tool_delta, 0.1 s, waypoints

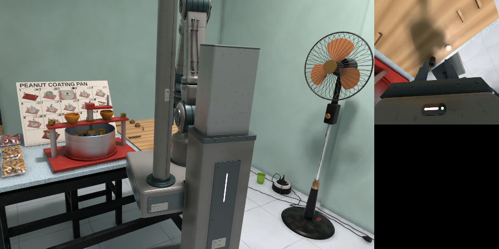R -19 366 1221, 0 100 -1, 100 0 -2, 41. Base. Camera 489, 2 29 96, 100 -7 0

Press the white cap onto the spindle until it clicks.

R515545574499500487500 B500500500
